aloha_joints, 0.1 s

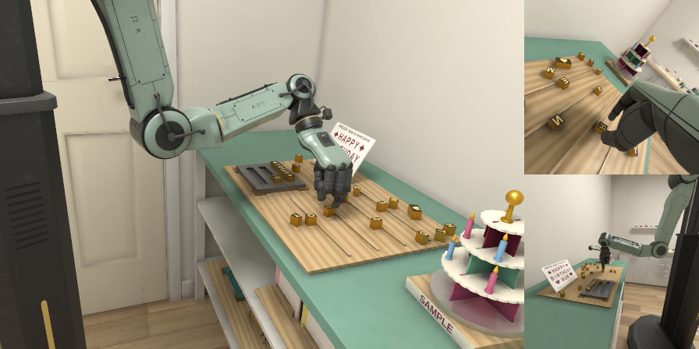R joints 11 6 100 -40 -102 80, 483 -215 60, -1 -4 -100, -19 -98 4, 13, tips 20 34 149, 21 79 150, 8 53 90, -13 48 79. Torso joints 716. Base. Camera -246 -674 452, 68 63 -38, 70 -71 6
[0.198, 0.102, 1.741, -0.700, -1.780, 1.391, 0.11, 0.020, 0.034, 0.149, 0.021, 0.079, 0.150, 0.008, 0.053, 0.090, -0.013, 0.048, 0.079, 0.716, 0.000, 0.000, 0.000]

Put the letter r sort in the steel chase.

[0.199, 0.106, 1.725, -0.699, -1.769, 1.398, 0.11, 0.020, 0.034, 0.149, 0.021, 0.079, 0.150, 0.008, 0.053, 0.090, -0.013, 0.049, 0.079, 0.716, 0.000, 0.000, 0.000]
